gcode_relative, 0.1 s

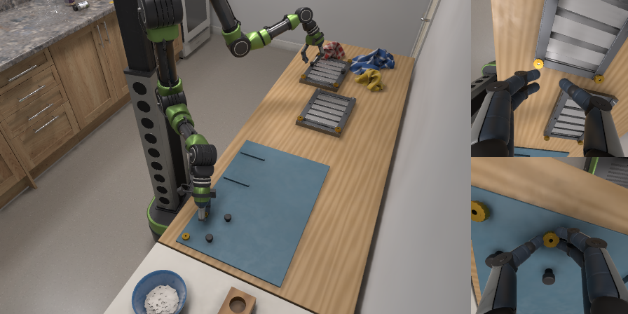R 295 -528 885, 0 0 -100, -21 98 0, 16, tips 0 -17 145, 12 16 146, -12 16 147. L 541 476 998, 0 -1 -100, 100 -4 0, 30, tips 0 24 145, 12 -23 146, -12 -23 147. Base. Camera 609 -1236 1904, -19 69 -69, 96 27 0

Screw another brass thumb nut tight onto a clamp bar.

T1 G91 G1 X0.0 Y0.0 Z2.0 A0.0 B0.0 C0.0 S0.9
T2 G91 G1 X0.0 Y0.0 Z0.0 A0.0 B0.0 C0.0 S29.8
